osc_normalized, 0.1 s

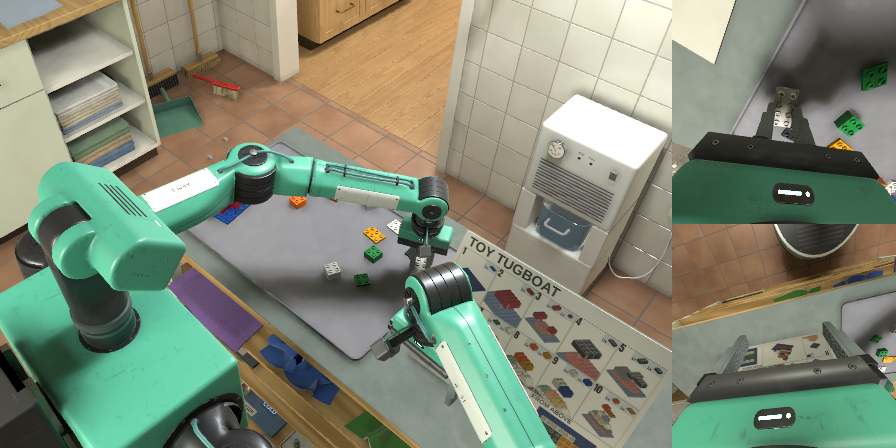R 406 -278 254, 0 0 -100, 0 100 0, 110. L 731 -22 39, 0 0 -100, -45 89 0, 25. Base. Camera -74 -566 1158, 49 50 -72, 72 -69 1

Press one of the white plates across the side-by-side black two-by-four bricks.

[0.000, 0.000, 0.000, 0.000, 0.000, 0.000, -1.00, -0.032, 0.104, 0.073, 0.000, -0.015, -0.104, 0.79, 0.000, 0.000, 0.000]
